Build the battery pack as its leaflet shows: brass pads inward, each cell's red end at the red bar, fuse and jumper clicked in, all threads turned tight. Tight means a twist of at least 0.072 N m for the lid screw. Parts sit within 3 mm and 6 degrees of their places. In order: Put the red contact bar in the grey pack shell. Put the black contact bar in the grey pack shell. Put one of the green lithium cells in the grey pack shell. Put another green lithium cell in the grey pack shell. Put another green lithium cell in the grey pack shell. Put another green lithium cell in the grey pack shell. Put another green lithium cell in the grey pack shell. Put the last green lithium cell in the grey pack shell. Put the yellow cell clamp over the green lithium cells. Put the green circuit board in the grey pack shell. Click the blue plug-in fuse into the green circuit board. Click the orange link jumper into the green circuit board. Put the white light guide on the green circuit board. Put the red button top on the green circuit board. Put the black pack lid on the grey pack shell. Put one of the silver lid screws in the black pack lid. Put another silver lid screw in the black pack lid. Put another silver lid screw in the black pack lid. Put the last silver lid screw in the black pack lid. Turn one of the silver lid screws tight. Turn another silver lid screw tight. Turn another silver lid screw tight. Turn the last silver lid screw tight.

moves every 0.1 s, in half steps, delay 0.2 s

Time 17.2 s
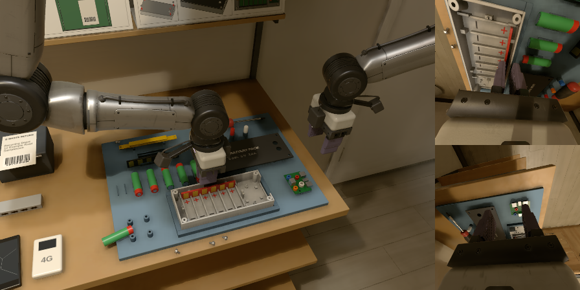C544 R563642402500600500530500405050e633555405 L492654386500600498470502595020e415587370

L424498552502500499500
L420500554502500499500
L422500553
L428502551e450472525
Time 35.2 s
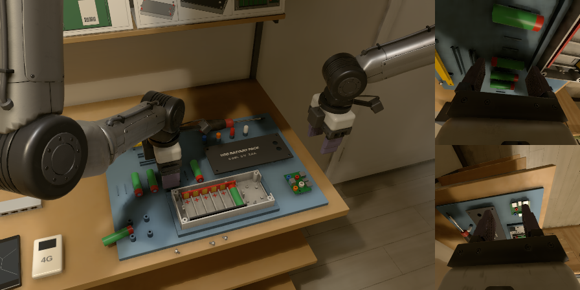C544 R562642402500600500530500405050e633555405 L472662393500600500530500405078e441578327

L500502500
L500500500500500500460
L500500500500500500460
L500500500500500500460
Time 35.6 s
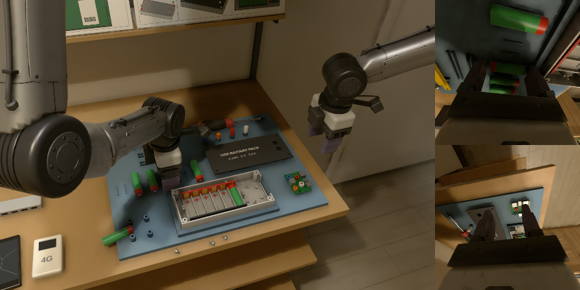C544 R562642402500600500530500405050e633555405 L471664393500600500530500405066e442578328

L500500500500500500490
L500500500500500500490
L500500500500500500490
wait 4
L500486500e491496497
L500470500
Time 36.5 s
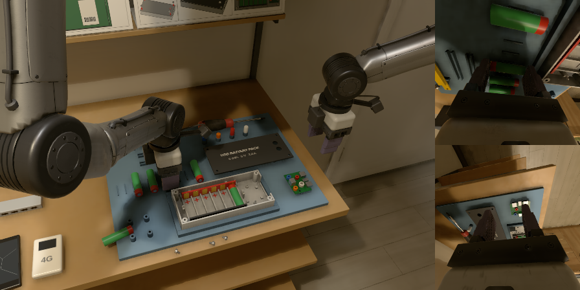C544 R562642402500600500530500405050e633555405 L471664393500600500530500405064e442578328

L500454500
L503448498
L520462490
L541480483
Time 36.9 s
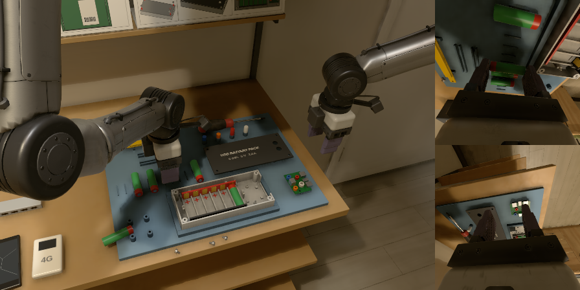C544 R562642402500600500530500405050e633555405 L472655393500600500530500405064e440576325

L570492472e539492487
L588498462e550490485
L594500458e560486485
L597500459e561484487
